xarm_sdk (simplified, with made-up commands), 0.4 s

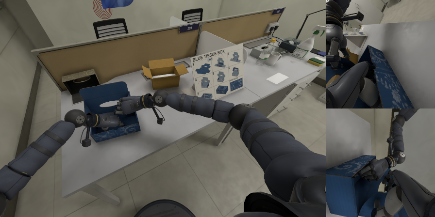R 600 81 123, 70 44 -56, -42 89 17, 33, tips 18 14 108, 16 78 108, 6 46 76, -10 41 67, -22 39 60. L 564 149 14, 33 2 -94, -11 99 -1, 55, tips 12 4 124, 12 -89 126, 6 -44 72, -10 -41 63, -21 -39 57. Base. Head -12 48. Camera 122 -18 606, 66 -14 -74, -21 -98 0
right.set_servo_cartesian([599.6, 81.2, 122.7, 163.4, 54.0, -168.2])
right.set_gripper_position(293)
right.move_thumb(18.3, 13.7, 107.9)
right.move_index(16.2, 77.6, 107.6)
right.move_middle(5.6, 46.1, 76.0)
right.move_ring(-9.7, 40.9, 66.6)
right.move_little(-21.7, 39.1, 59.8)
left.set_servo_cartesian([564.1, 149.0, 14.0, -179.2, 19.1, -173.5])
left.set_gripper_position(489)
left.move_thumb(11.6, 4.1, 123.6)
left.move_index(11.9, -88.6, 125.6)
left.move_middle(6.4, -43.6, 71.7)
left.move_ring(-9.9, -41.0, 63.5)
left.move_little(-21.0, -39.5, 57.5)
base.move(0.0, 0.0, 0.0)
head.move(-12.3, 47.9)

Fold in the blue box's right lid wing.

right.set_servo_cartesian([633.2, 87.6, 118.9, 161.8, 53.7, -168.5])
right.set_gripper_position(132)
right.move_thumb(15.3, 22.7, 103.9)
right.move_index(16.2, 77.7, 107.6)
right.move_middle(6.6, 42.1, 72.0)
right.move_ring(-9.9, 41.0, 67.3)
right.move_little(-21.4, 38.4, 59.3)
left.set_servo_cartesian([561.0, 148.6, -2.6, -180.3, 17.6, -174.5])
left.set_gripper_position(361)
left.move_thumb(14.9, -10.2, 125.5)
left.move_index(15.5, -83.4, 126.4)
left.move_middle(6.4, -43.7, 69.2)
left.move_ring(-9.9, -40.2, 61.6)
left.move_little(-21.1, -39.5, 55.9)
base.move(-0.1, 0.0, 0.0)
head.move(-12.4, 47.9)
